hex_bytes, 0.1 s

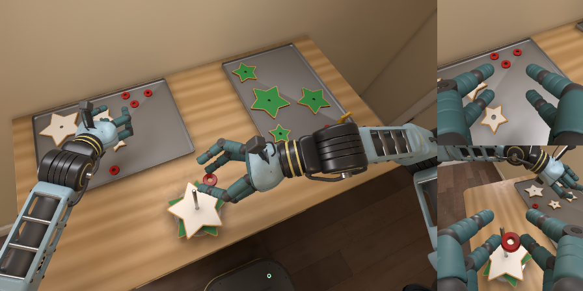R -2 426 151, -90 44 -5, -6 1 100, 36, tips 19 -26 131, 19 26 131, -19 20 134, -19 -19 133. L -248 535 350, 5 50 86, 100 0 -6, 36, tips 19 26 131, 19 -26 131, -19 -28 132, -19 29 131. Base. Camera 668, 3 89 45, 100 -4 0

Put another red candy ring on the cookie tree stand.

800800800800800800AE8800800800800800800800800800800800800802804800800800800AE5800800800800800800800800800800800800800800800
